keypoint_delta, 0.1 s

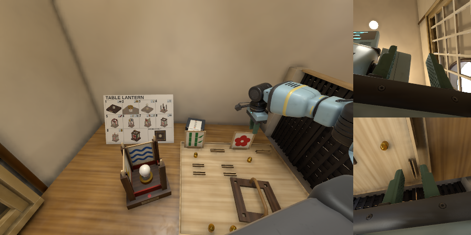R 400 442 529, 16 99 -3, 5 3 100, 28. L -284 405 -72, -19 -88 44, -96 7 -26, 52. Base. Camera 1456, 0 57 82, 100 0 0

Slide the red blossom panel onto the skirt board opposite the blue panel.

R495519514500500496499502496 L500500501 B500500500
